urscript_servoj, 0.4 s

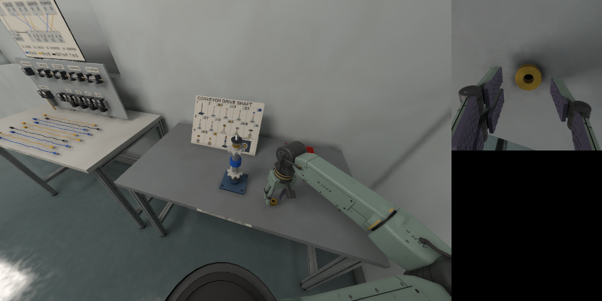R joints 93 91 -90 119 -89 90 -158, 583 -238 44, 0 0 -100, 6 -100 0, 52. Torso joints 605. Base. Camera 241 -6 604, 76 -5 -65, -7 -100 0
servoj([1.6231, 1.5913, -1.5652, 2.0686, -1.5485, 1.5646, -2.7545])
rq_move(144)
set_torso([0.605])
set_base([0.000, 0.000, 0.0000])

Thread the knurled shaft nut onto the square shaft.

servoj([1.6237, 1.5851, -1.5783, 2.0638, -1.5652, 1.5552, -2.7597])
set_base([0.000, 0.000, -0.0001])
